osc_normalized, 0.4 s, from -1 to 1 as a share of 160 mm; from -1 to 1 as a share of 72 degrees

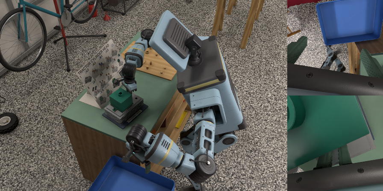R 483 -79 101, 8 9 -99, 59 -81 -3, 13. L 374 511 257, 0 0 -100, 70 -72 0, 110. Base. Camera 277 1221 1399, 6 -71 -70, -100 -5 -4

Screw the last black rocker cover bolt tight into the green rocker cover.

[0.018, -0.005, 0.001, -0.047, -0.057, 0.627, 0.77, 0.000, 0.000, 0.000, 0.000, 0.000, 0.000, -1.00, 0.000, 0.000, 0.000]
